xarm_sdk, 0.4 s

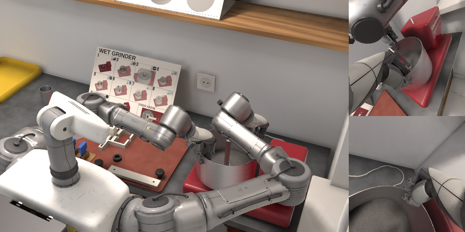R 735 -270 171, 0 1 -100, 86 -52 0, 0, tips 18 44 133, 26 56 135, 6 56 134, -11 46 60. L 553 -158 172, -1 1 -100, -85 53 1, 0, tips 18 -45 134, 25 -57 135, 10 -57 134, -11 -46 60. Base. Camera -511 -596 1197, 72 37 -59, 46 -89 1
right.set_servo_cartesian([735.0, -270.4, 170.6, -179.7, -0.5, 58.8])
right.set_gripper_position(0)
right.move_thumb(17.6, 44.4, 133.2)
right.move_index(25.7, 55.8, 134.6)
right.move_middle(6.2, 56.1, 134.3)
right.move_ring(-11.1, 46.3, 60.4)
left.set_servo_cartesian([552.9, -158.3, 172.1, 179.6, 0.2, -121.8])
left.set_gripper_position(0)
left.move_thumb(17.6, -44.7, 133.8)
left.move_index(24.6, -57.0, 134.8)
left.move_middle(9.5, -56.6, 133.5)
left.move_ring(-11.1, -46.4, 60.1)
base.move(0.0, 0.0, 0.0)

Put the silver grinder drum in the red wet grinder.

right.set_servo_cartesian([733.2, -269.2, 167.5, -179.7, -0.6, 58.8])
right.move_thumb(17.6, 43.4, 133.2)
right.move_index(25.8, 56.8, 134.6)
right.move_middle(5.9, 56.5, 134.4)
right.move_ring(-11.0, 45.6, 60.8)
left.set_servo_cartesian([551.1, -157.7, 169.0, 179.6, 0.1, -121.8])
left.set_gripper_position(3)
left.move_thumb(17.6, -43.7, 133.8)
left.move_index(24.8, -58.0, 134.8)
left.move_middle(5.5, -57.7, 134.5)
left.move_ring(-11.1, -45.6, 60.6)
